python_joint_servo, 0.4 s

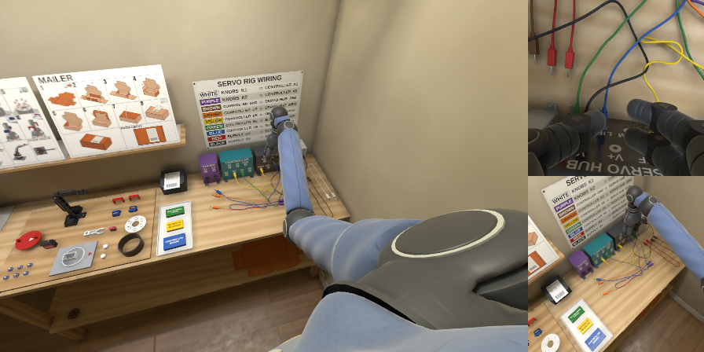R joints 33 13 27 71 -17 -106 -88, 853 -613 137, 1 0 -100, 27 96 0, 19, tips 0 -22 177, 15 20 178, -15 20 178. Torso joints 926. Base. Head -34 45. Camera 125 -54 944, 59 -39 -71, -55 -83 0
arm.servo_j([0.584, 0.225, 0.474, 1.242, -0.299, -1.855, -1.528])
arm.gripper.move(0.019)
arm.move_thumb(0.000, -0.022, 0.177)
arm.move_index(0.015, 0.020, 0.178)
arm.move_middle(-0.015, 0.020, 0.178)
torso.move(0.926)
base.move(0.000, 0.000, 0.000)
head.move(-0.586, 0.784)

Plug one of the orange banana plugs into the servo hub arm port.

arm.servo_j([0.584, 0.140, 0.406, 1.286, -0.355, -1.885, -1.557])
arm.gripper.move(0.018)
arm.move_middle(-0.015, 0.019, 0.178)
base.move(0.000, 0.000, -0.001)
head.move(-0.584, 0.784)
